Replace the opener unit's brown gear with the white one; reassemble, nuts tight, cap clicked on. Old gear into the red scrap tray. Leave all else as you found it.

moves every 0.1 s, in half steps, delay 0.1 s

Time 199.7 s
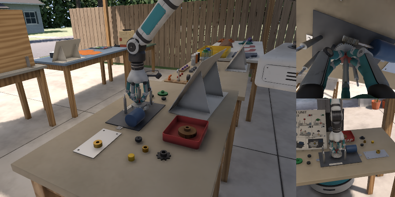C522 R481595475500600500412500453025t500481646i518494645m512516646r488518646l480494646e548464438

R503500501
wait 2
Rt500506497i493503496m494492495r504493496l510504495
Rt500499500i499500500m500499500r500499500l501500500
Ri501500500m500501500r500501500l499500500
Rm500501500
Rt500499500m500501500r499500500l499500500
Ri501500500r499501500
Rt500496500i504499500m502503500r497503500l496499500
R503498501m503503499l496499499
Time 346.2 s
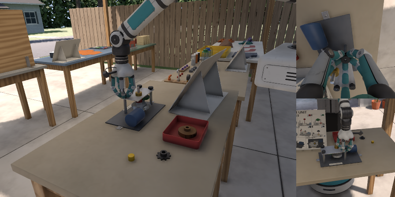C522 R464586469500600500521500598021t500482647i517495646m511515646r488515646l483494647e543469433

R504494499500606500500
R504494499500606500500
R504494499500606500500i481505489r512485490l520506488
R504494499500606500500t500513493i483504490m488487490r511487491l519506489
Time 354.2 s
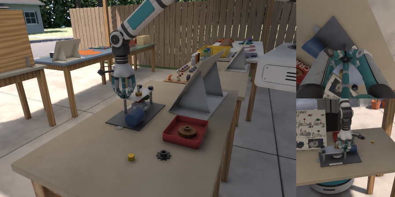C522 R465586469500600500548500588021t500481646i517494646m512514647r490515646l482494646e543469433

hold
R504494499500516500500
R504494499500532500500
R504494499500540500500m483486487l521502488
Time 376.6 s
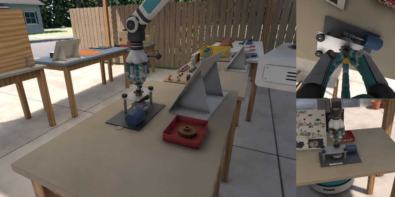C522 R481573476500600500412500453016t500487646i515496646m510514646r490514646l486495647e554451435

hold
R504502499i483504490r511482487l519508488
R504506499
R504510499
R503510501
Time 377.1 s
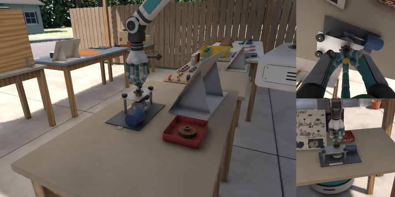C522 R481574476500600500412500453016t500487646i515496646m510514646r490514646l486495647e554452435

R503508501
R503508501
R504510499
R504510499
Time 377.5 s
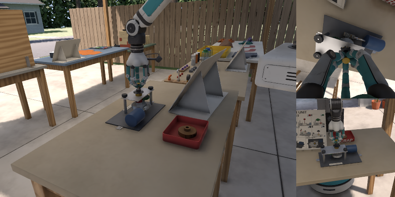C522 R481576476500600500412500453016t500486646i515496646m510514646r490514646l486495647e553453435

R503510501
R503510501
R503510501
R503510501m487484488l518509488
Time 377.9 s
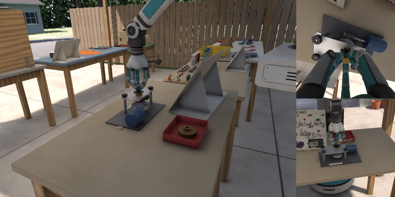C522 R481579476500600500412500453016t500487646i515496646m510514646r490514646l486495647e553454436

R503514501
R504516499
hold
R501498502i483505489m487484488r511485489l520506488
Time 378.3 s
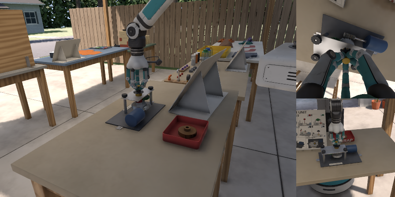C522 R481579476499600500412500453016t500487646i515496645m510513646r490514646l486496646e552455436

R503498501
hold
hold
hold
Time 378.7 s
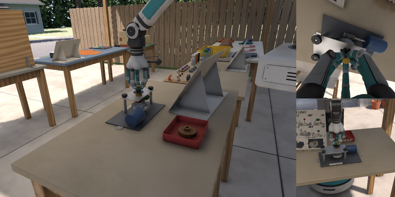C522 R481579476500600500412500453016t500487646i515496645m511513646r490514646l486495646e553454436

hold
Rt500512493i485504491m489486490r509486491l517507490
R504500499t500505498i493502497m495494497r504494497l507503497
Rt500499500i500500501m500500501r500501500l500499500
Ri501500500m501500500
Rm500500499r500500499l500500499
Rt500499499i501500499m500500499r500500499l500500499
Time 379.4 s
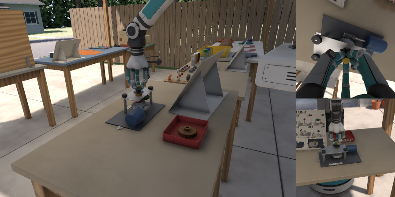C522 R481579475500600500412500453020t500485647i516495646m512515647r489516647l485494647e553454436

Rt500498499i502499499m501502499r499501499l498500499
Rt500492500i506498500m503505500r497504500l494498500
Ri506497501m503505500r496505501l493498500
Ri504498501m502503500l495499500
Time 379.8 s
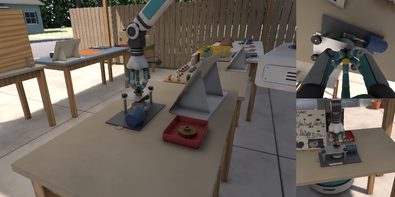C522 R482579475500600500412500453027t500480646i519494645m513518646r487518646l482493646e553454436

R503496501r498501500
R503484501t500496500i504499500m502503500r498503500l496499500
R503468501t500493500i507497500m504506500r496505500l493498500
R503444501t500490500i510497500m506508500r494508500l490497500
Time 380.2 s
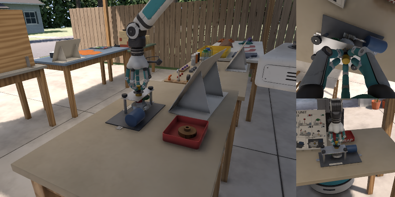C522 R481577475500600500412500453035t500475646i523493646m515521646r484521646l477492646e554453435

R503422501t500489500i511496500m506509500r493509500l489497500
R500406500t500491500r495507500
R502404499t500495500r498504500l495498500
R502422499r499501500
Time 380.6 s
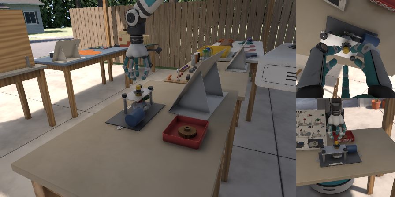C522 R481561475500600500412500453058t500463646i534489646m521529646r478530646l466489646e559444432

R502444499
R500470500
hold
R503498501
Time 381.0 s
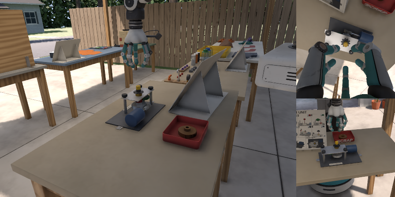C522 R481551475500600500412500453060t500462646i535488646m522530646r477531646l464488646e561442431

hold
hold
hold
hold
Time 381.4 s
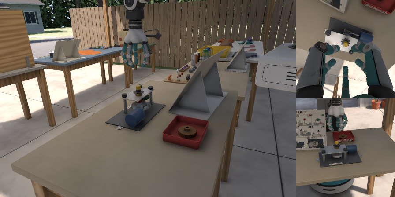C522 R481551475500600500412500453060t500462646i536488646m522530646r477531646l464488646e561442431

hold
hold
hold
hold
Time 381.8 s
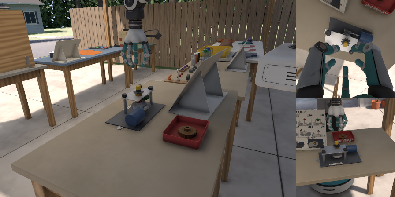C522 R481551475500600500412500453060t500462646i536488646m522530646r477531646l464488646e561442431

done
